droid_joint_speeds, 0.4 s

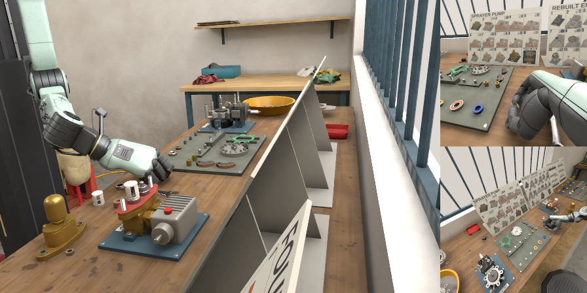R joints 44 0 86 52 -76 -34, 494 -118 2, 10 61 -79, 99 -11 4, 1, tips 23 40 129, 24 68 131, 9 53 81, -13 49 72. Torso joints 740. Base. Camera 936 -872 363, -32 89 -32, 95 31 -7

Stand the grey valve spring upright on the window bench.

[0.02, -0.01, -0.04, 0.06, 0.04, -0.10, 1.00, 0.003, 0.002, 0.000, 0.000, 0.000, 0.000, 0.000, 0.000, -0.003, 0.000, 0.002, -0.003, 0.000, 0.000, 0.000, 0.000]
